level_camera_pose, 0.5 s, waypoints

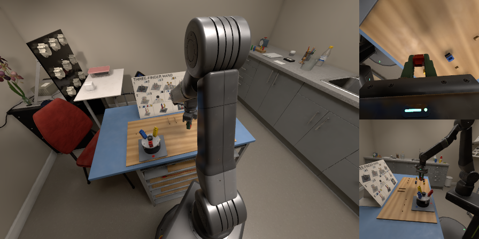R 57 557 544, 1 100 0, 35 0 94, 20. Base. Head 31 43. Camera 675, 0 68 73, 100 0 0
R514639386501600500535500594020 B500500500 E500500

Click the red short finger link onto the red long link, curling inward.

R483629366500600500583500556000
